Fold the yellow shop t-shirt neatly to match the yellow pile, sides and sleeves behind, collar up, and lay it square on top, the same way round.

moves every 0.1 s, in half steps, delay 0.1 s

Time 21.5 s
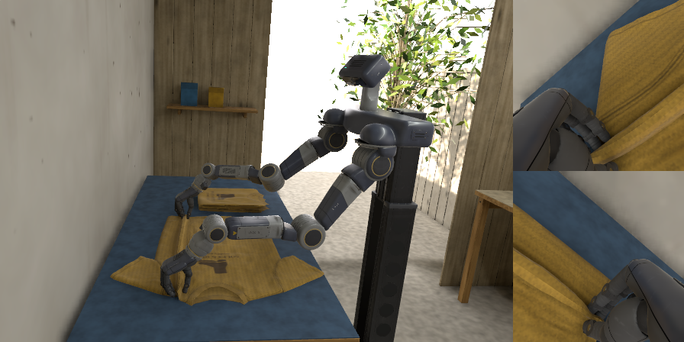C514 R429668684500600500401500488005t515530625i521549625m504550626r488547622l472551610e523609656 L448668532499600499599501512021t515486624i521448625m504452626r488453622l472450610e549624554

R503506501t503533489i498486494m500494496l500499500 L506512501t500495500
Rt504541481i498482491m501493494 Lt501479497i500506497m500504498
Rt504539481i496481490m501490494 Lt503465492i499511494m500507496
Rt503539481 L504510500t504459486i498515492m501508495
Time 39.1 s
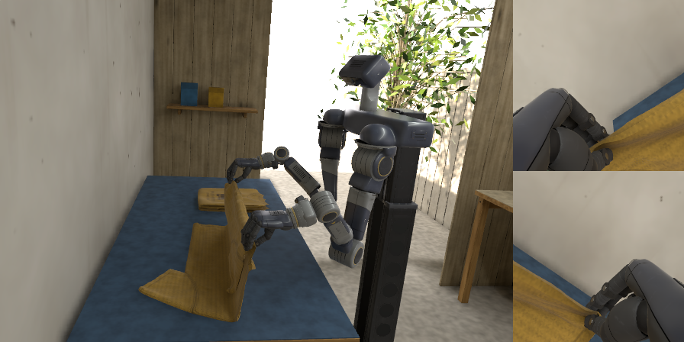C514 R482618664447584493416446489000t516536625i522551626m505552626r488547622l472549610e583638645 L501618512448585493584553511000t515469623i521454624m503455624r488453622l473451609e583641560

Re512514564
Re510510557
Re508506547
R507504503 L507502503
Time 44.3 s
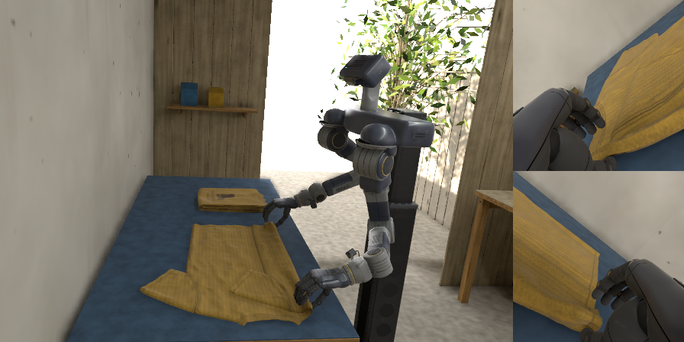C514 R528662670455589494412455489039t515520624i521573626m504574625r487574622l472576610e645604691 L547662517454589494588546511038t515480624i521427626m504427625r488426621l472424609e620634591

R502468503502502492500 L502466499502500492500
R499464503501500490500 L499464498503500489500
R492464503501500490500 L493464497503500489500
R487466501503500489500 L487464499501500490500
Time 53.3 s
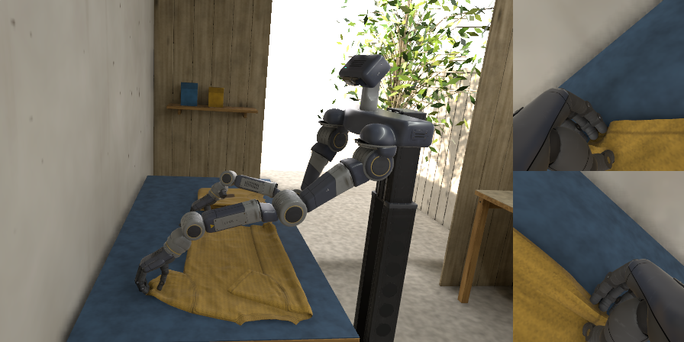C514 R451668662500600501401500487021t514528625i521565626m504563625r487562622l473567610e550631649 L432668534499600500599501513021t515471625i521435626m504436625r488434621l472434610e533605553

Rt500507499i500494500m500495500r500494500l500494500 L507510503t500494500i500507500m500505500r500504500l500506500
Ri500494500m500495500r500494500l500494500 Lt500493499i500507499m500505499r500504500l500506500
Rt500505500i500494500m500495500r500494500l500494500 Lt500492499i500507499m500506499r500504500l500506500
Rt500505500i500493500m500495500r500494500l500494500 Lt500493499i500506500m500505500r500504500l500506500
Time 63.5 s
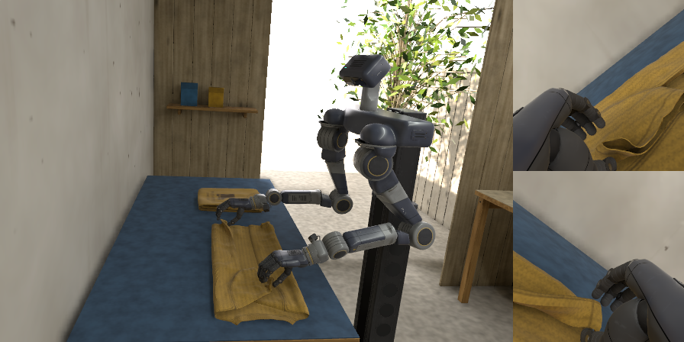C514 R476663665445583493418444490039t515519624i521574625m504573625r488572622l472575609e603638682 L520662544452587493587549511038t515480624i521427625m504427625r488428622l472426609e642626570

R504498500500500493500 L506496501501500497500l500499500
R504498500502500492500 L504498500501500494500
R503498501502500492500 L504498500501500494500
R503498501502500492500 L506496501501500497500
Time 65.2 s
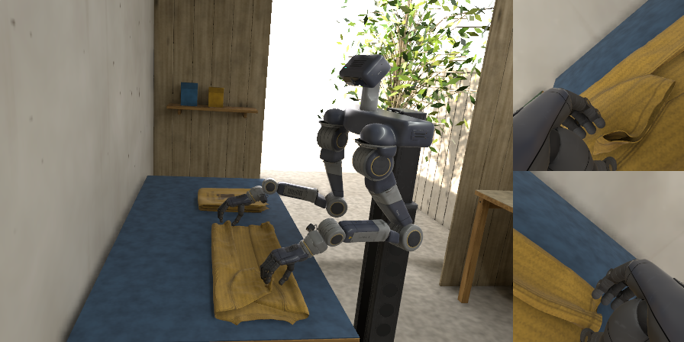C514 R480664666470595496405470488039t515520624i521574625m504574625r488574622l472576609e596641675 L525662545475597497596526512038t515480624i521427625m504426625r488426621l473424609e634631575

R515502502503500479500 L515500502503500479500
R518502503502500477500 L515500502503500479500
R520500502502500477500 L517502501502500477500
R523502502503500479500 L518502503502500477500
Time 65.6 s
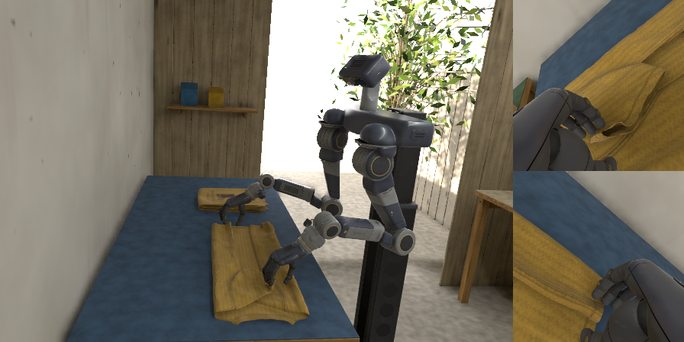C514 R484665666487599498402486488039t515520624i521574625m504574625r488574622l472576609e590641671 L528663545491600499599509513038t515480624i521427625m504426625r488426621l473424609e628634574

R524502504503500482500 L518500503503500479500
R521500503502500485500 L518500503502500485500
R520500502502500485500 L515498502501500487500
R515502502503500489500 L511498503501502490500
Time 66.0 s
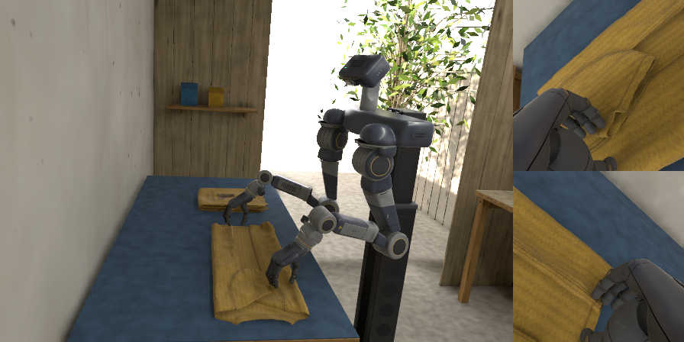C514 R489665667501600500401501488039t515520624i521574625m504574625r488574622l472576609e586642668 L533663545507600501599493513038t515480624i521427625m504426625r488426621l473424609e623637572

R510500501501500494500 L508500502501500494500
R507500500 L506500501501500497500
hold
hold
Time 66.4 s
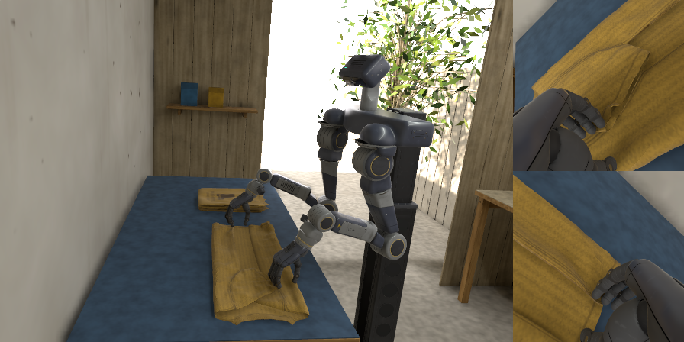C514 R492665667507600501401507488039t515520624i521574625m504574625r488574622l472576609e585642667 L535663546512599501598488513038t515480624i521427625m504426625r488426621l473424609e621637572

hold
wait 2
R500490500500498500500 L503490501500498500500
R497478499500496500500 L504480500499494503500
R494466499499494503500 L503470498500490504500
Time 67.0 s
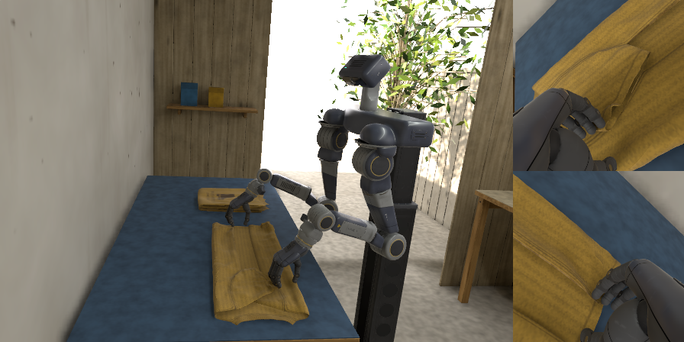C514 R492665667507600501401507487039t515520624i521574625m504574625r488574622l472576609e585642667 L535662546512599501598488513038t515480624i521427625m504426625r488426621l473424609e621638572

R492456498499494503500 L504464495499486506500
R486454497499492503500e460496466 L506462494499482506500
R481460496500488504500 L507464493499478506500
R476466492499486503500 L505468490499476506500
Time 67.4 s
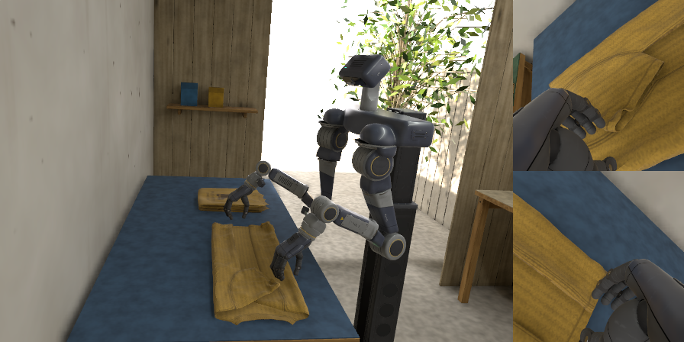C514 R489656666505600501402505482039t515520624i521574625m504574625r488574622l472576609e578641662 L535655545508600502597492524038t515480624i521427625m504426625r488426621l473424609e620638572

R471472492499484503500 L507474489499476506500
R468474490499484503500 L508478486498476504500
R466476488499484503500 L508480483499476503500
R463480486498482501500 L508482479499474503500
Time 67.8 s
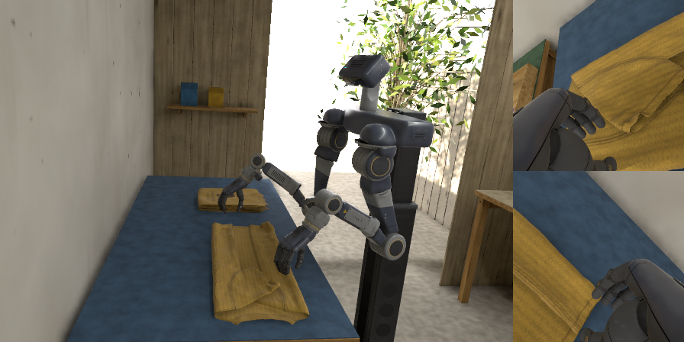C514 R483650664502600501404502471039t515520624i521574625m504574625r488574622l472576609e567639656 L536649542504600502591496541038t515480624i521427625m504426625r488426621l473424609e620638572

R457482484498482501500 L508482476498472504500
R454482484499480503500 L510484475497472502500
R452484483499480503500 L511488472498472501500
R448488481501480502500 L510490470498470501500
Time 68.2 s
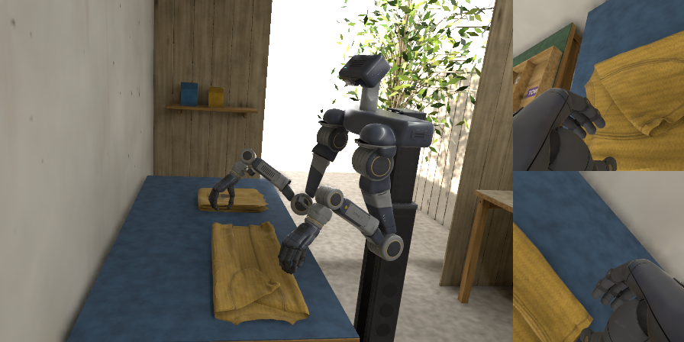C514 R473645661501600500410501457039t515520624i521574625m504574625r488574622l472576609e555634653 L538645537501600501580498560038t515480624i521427625m504426625r488426621l473424609e618638572

R445490480501478502500 L510492468498470501500
R448492481498480501500e448466493 L510494470498474501500
R456494483498482501500 L509496473500478500500
R468496487499486503500 L508498479500482500500
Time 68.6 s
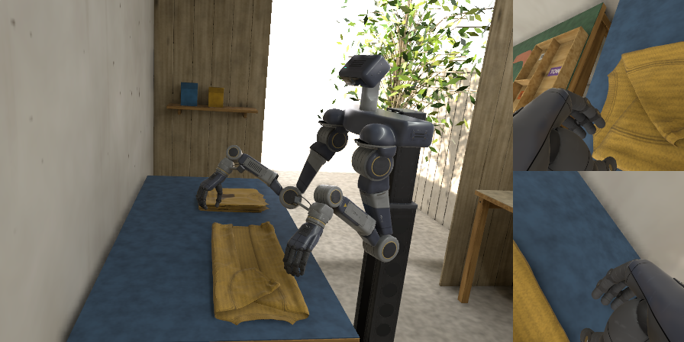C514 R461644657501600500418501443039t515520624i521574625m504574625r488574622l472576609e543627651 L539643530500600500565500576038t515480624i521427625m504426625r488426621l473424609e615639572

R479498492501490502500 L506498487500488500500
R491498496 L504498495500494500500
R499498498
hold
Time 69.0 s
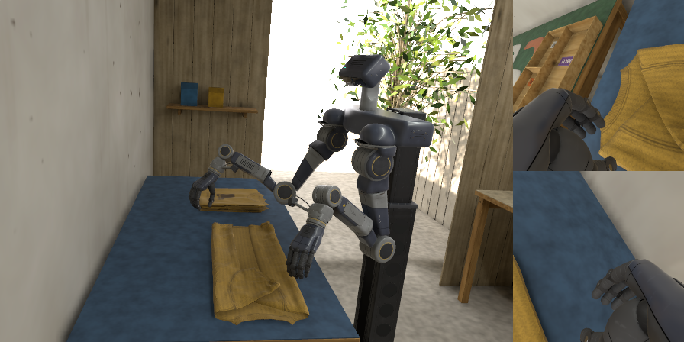C514 R455643654501600501423501436039t515520624i521574625m504574625r488574622l472576609e538624651 L540643527500600501557499582038t515480624i521427625m504426625r488426621l473424609e612640571

hold
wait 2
L498500501 B500500501
L497500502 B500500503
L498498504498502501500 B500500504
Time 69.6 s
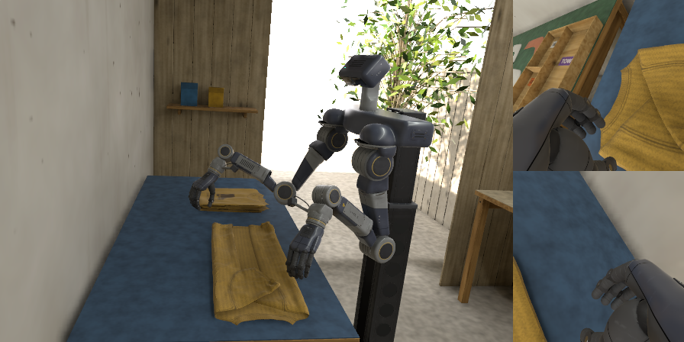C514 R455643654501600501423501436039t515520624i521574625m504574625r488574622l472576609e538624651 L540643527500600501557499582038t515480624i521427625m504426625r488426621l473424609e612640571

L496498505 B500500505
L494500506500502500500 B500500506
L493500507500504500500 B500500507
L491498508500504500500 B500500508
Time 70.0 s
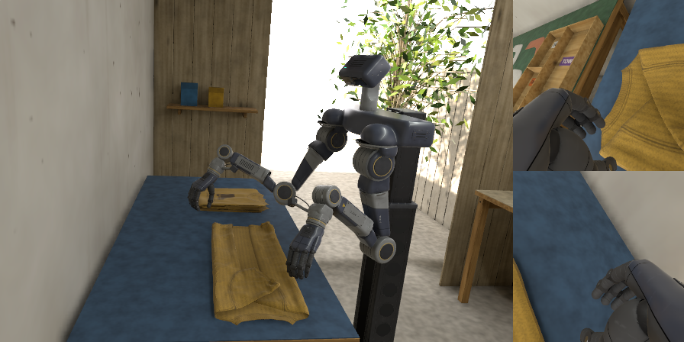C514 R454643651501600501424501435039t515520624i521574625m504574625r488574622l472576609e538624650 L540643527500600500557500582038t515480624i521427625m504426625r488426621l473424609e612640571

L490498511500504500500 B500500509
L490500511 B500500510
R501498502 L488500510500504500500 B500500510
L486500511500506500500 B500500511
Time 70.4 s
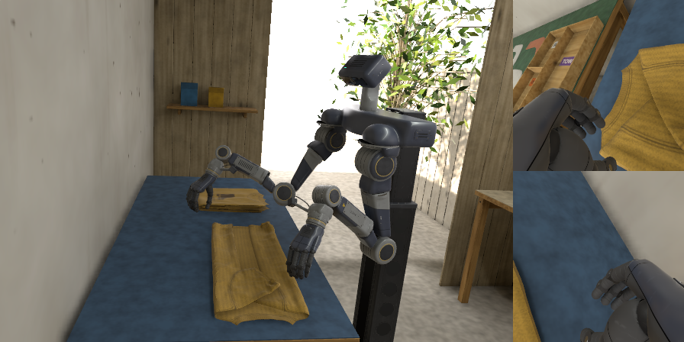C514 R454643647501600501426501433039t515520624i521574625m504574625r488574622l472576609e537624648 L540643527500600500557500582038t515480624i521427625m504426625r488426621l473424609e612640570

L485498514500506500500 B500500513
L485498514501504502500 B500500514
L485500514501504502500 B500500514
L484500515500506500500 B500500515
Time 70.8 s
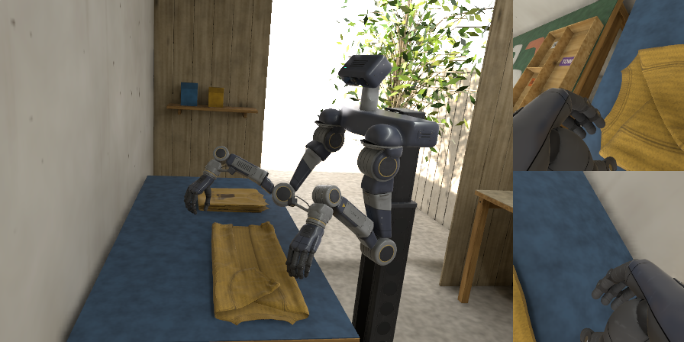C514 R452643641501600501429501430039t515520624i521574625m504574625r488574622l472576609e536624645 L540643527500600500557500582038t515480624i521427625m504426625r488426621l473424609e612641569

L480498517500508500500 B500500516
L478498518500508500500 B500500517
L480500517500506500500 B500500518
L478500518500506500500 B500500518
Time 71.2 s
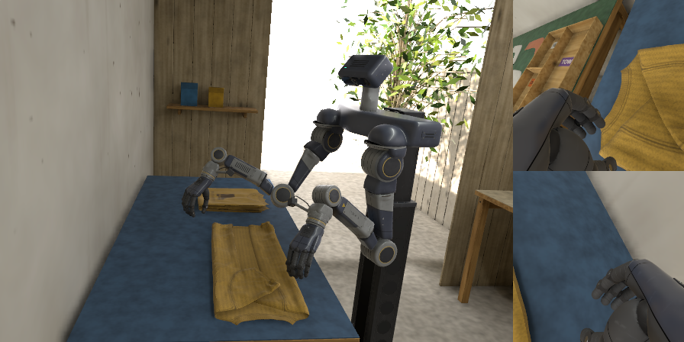C514 R452643633500600501432501426039t515520624i521574625m504574625r488574622l472576609e535624642 L540643527500600500557500582038t515480624i521427625m504426625r488426621l473424609e612641568

L477498519500508500500 B500500519
L477498519500508500500 B500500520
L477500519500508500500 B500500520
L475500520501508502500 B500500520
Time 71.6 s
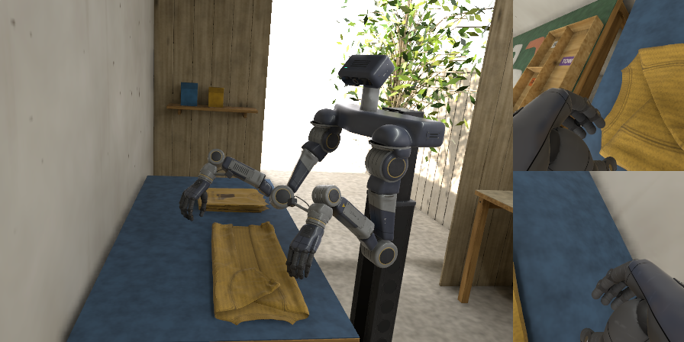C514 R451643623500600501437501422039t515520624i521574625m504574625r488574622l472576609e534624637 L540643527501600500557500582038t515480624i521427625m504426625r488426621l473424609e612642566

L474498523501510502500 B500500521
L473498524500510500500 B500500522
L473500522500508500500 B500500523
L473500522500508500500 B500500523
